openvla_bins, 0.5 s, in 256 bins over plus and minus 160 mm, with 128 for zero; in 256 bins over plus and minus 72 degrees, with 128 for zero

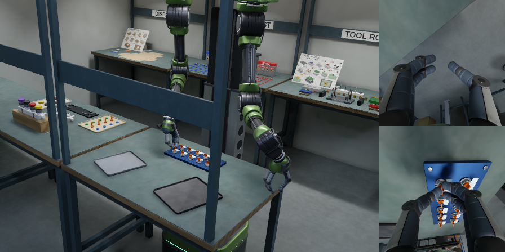R -88 108 2018, 21 92 32, 53 -38 76, 0, tips 0 -8 145, 12 8 146, -12 7 146. L 371 268 1570, -4 93 37, 98 -3 20, 24, tips 0 21 145, 12 -20 147, -12 -20 146. Base. Camera 1727, 4 -93 -37

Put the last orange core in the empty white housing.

132 131 126 140 122 145 0 128 127 129 128 128 128 128 128 128 128 128 128 128 128 128 48 128 128 128 128 128 128 128 128 128 128 128 128
